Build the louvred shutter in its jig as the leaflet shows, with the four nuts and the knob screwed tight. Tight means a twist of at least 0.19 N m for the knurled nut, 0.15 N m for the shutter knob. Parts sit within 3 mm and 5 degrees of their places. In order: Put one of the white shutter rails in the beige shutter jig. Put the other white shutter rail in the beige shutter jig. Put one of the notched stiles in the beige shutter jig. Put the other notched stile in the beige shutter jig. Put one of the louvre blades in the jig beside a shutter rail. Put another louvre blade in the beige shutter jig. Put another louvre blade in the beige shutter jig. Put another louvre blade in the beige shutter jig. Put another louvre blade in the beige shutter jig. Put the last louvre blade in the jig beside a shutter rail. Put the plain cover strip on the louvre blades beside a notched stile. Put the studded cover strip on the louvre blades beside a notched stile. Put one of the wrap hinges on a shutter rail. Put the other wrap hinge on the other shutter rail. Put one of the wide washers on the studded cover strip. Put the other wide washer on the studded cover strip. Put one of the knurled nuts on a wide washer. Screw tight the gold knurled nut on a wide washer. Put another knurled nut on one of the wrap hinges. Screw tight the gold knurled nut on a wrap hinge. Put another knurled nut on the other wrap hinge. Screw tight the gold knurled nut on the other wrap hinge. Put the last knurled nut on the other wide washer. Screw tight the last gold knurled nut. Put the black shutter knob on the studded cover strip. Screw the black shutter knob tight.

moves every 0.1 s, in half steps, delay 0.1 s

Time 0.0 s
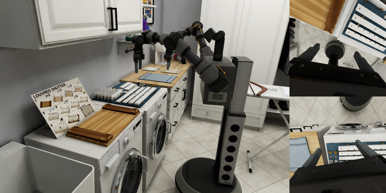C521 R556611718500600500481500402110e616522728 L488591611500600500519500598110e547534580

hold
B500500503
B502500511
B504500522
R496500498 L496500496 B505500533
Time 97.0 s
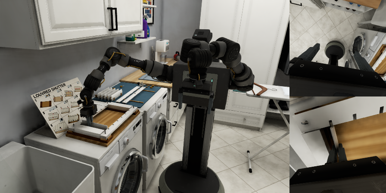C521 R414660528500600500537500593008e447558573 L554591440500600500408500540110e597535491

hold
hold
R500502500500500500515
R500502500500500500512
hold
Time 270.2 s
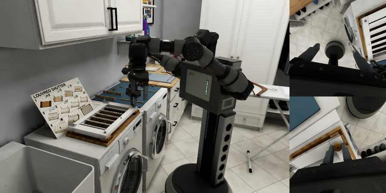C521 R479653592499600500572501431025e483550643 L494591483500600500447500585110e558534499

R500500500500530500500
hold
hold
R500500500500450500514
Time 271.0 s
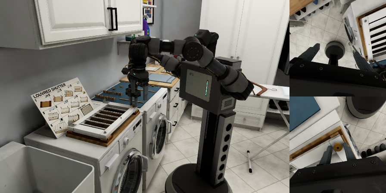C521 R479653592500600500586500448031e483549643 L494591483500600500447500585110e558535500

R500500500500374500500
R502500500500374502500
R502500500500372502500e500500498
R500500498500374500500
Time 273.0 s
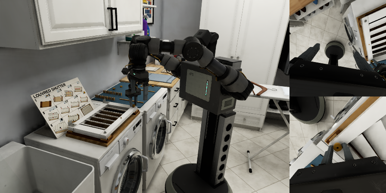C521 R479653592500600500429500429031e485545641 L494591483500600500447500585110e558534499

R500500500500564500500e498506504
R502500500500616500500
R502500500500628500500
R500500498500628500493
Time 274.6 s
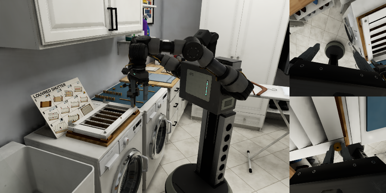C521 R479653592500600500551500586023e483548642 L494591483500600500447500585110e558534499

R500500500500628500500
R500500502500628500500e497508506
R500500502500626500500
R500500502500626500500
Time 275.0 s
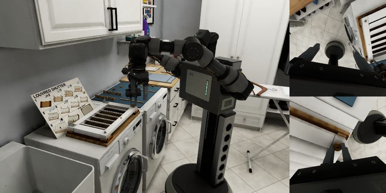C521 R479653592500600500599500514023e483549643 L494591483500600500447500585110e558535500

R500500500500626500500
R502500500500628500500
R502500500498620500500e497508508
R502500500498578500500
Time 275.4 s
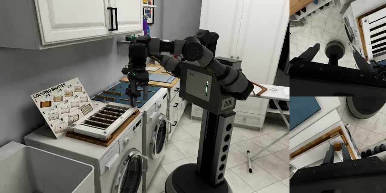C521 R479653592500600500573501431023e483549643 L494591483500600500447500585110e558535500

hold
hold
hold
R502500500500450500515
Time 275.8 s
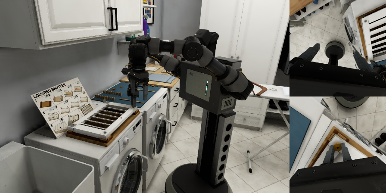C521 R479653592500600500545500411023e482550644 L494591483500600500447500585110e558534499

R502500500500400500508
R502500500500376500500e502498502
R500498500500374500500
R500500500500372500500
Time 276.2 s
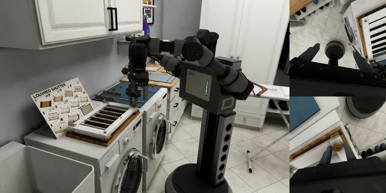C521 R479653592500600500585500447034e483550643 L494591483500600500447500585110e558534499

R498500500500372500500
R500500500500372500500e500498498
R500498498500372500500
R502498498500374502500
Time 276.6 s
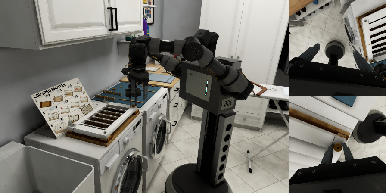C521 R479653592500600500594500534031e483549643 L494591483500600500447500585110e558534499

R500500500500374502500e500498498
R500500500500374502500
R500500500500372500500
R500498500500372500500
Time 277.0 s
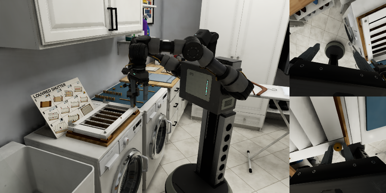C521 R479653592500600500533500594031e483548642 L494591483500600500447500585110e558534499

R500500500500372500500e502498498
R500500500500374502500
R502500500500374502500
R502498500500374500500e500496498
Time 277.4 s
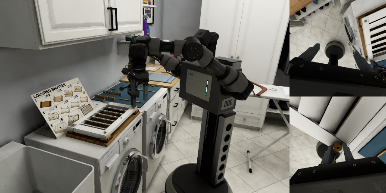C521 R479653592500600500446500584031e484547642 L494591483500600500447500585110e558535499

R500500500500372500500
R500500500500372500500
R500500500500374502500
R500498500500374502500e502498498
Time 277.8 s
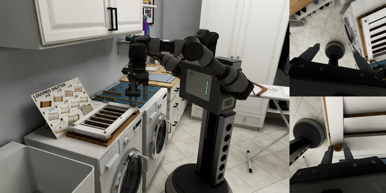C521 R479653592500600500401500510031e484546641 L494591483500600500447500585110e558534499

R500498500500372500500
R500500500500374500500
R500500500500390500486
R502500500500472500500
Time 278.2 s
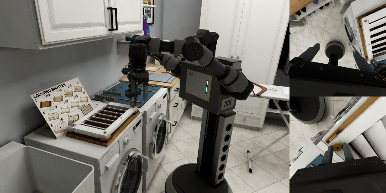C521 R479653592500600500429500429031e484545641 L494591483500600500447500585110e558534499

R502500500500564500500e498506504
R500500500500614500500
R500500500500626500500
R500500500500628500490
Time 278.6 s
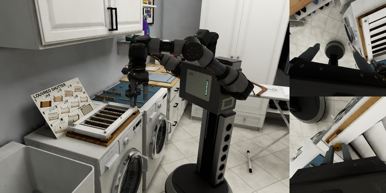C521 R479653592500600500417500445025e484545641 L494591483500600500447500585110e558534499

R500500500500628498500e497508506
R500500498500626498500
R500500498500626500500
R500500500500628500500
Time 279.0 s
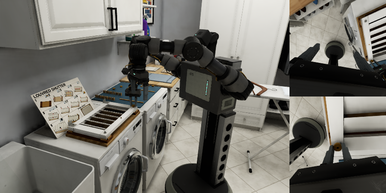C521 R479653592500600500405500531025e484546641 L494591483500600500447500585110e558534499

R500500500500628500500e497508508
R500500500500628500500
R500500500498626500500
R500500500498628500500
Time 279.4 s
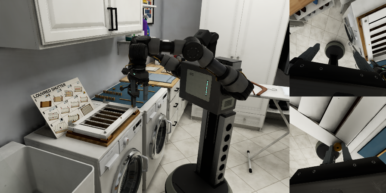C521 R479653592500600500465500593025e484547642 L494591483500600500447500585110e558535499

R500500500498628500500e497508506
R500500500500628498500
R500500500498626500500
R500500500498626500500
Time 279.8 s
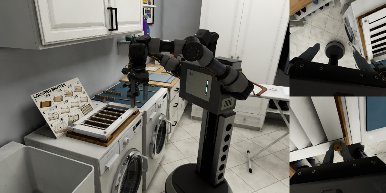C521 R479653592500600500552500586025e483548642 L494591483500600500447500585110e558534499

R500500500500628500500e497508506
R500500500500628500500
R500500500500626500500
R500500500500626500500
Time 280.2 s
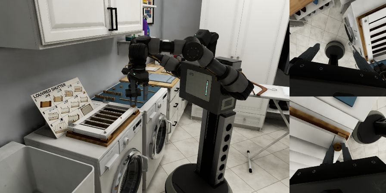C521 R479653592500600500599500514025e483549643 L494591483500600500447500585110e558534499

R500500500500628500500e497508506
R500500500500628500500
R502500500500620500500
R502500500500576500500
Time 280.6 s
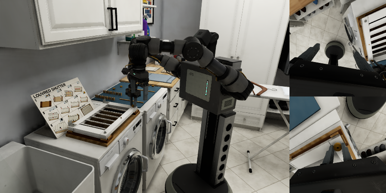C521 R479653592500600500572500431025e483550644 L494591483500600500447500585110e558535499

R502500500500532500500
hold
hold
R502500500500450500514
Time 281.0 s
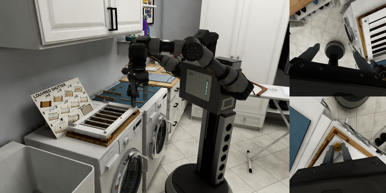C521 R479653592500600500545500411025e483550643 L494591483500600500447500585110e558534499

R502500500500400500506
R500500500500376500500e500500502
R500498500500374500500
R500500500500372500500
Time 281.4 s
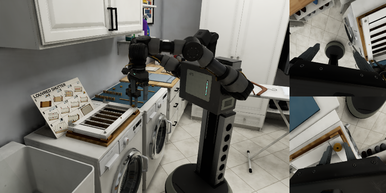C521 R479653592500600500585500447035e483550643 L494591483500600500447500585110e558534499

R500500500500372502500
R500500500500374502500e500498498
R500498500500372500500
R500498500500374500500
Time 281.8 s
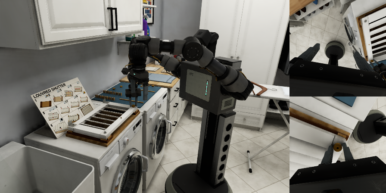C521 R479654592500600500594500534031e483549643 L494591483500600500447500585110e558534499

R500500500500374500500
R500500500500374502500e500500498
R500500500500372502500
R502500500500374500500
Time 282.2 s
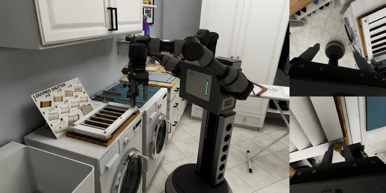C521 R479653592500600500532500595031e483548642 L494591483500600500447500585110e558534499

R500498500500374500500
R500498498500372500500e500500498
R500500498500374502500
R502502500500374502500
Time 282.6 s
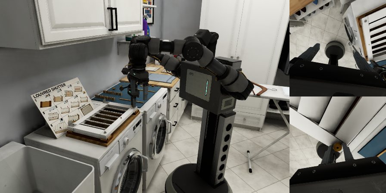C521 R479653592500600500446500584031e484547642 L494591483500600500447500585110e558534499

R500500500500374500500
R500498500500374500500
R500498500500372500500
R502500500500372500500e500500500
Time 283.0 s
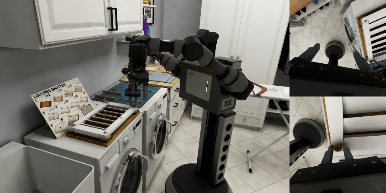C521 R479653592500600500401500511031e484546641 L494591483500600500447500585110e558534499

R500500500500374500500
R500500500500374500500
R500500500500390500486
R500500500500474500500
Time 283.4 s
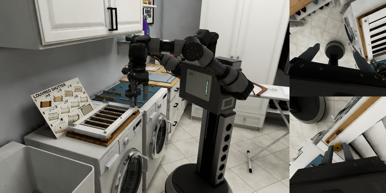C521 R479654592500600500430500429031e484545640 L494591483500600500447500585110e558534499

R500500500500564500500
R500498500500616500500e497508508
R500500500500626500500
R500500500500626500500
